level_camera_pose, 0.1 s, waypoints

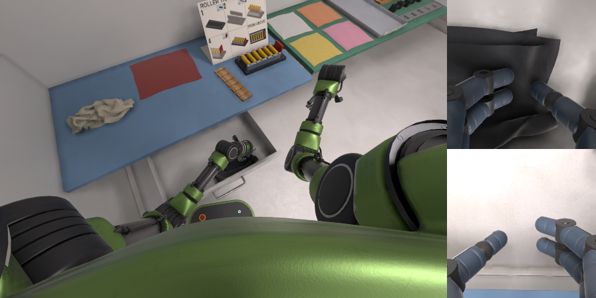R 459 681 548, 0 100 0, -82 0 -58, 28, tips 0 -23 146, 12 22 147, -12 22 147. L 121 831 335, 21 97 12, 85 -24 46, 16, tips 0 18 146, 12 -16 146, -12 -16 146. Base. Head -9 66. Camera 1544, 0 91 41, 100 0 0
R615670387500600500418500442028t500500500i500500500m500500500 L530708334521597512585476546016t500500500i500500500m500500500 B500500500 E500500

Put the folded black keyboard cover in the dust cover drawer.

R615670387500600500419500442028 L533708338520597510585477547019i500497501m500499500 B499500500 E502499
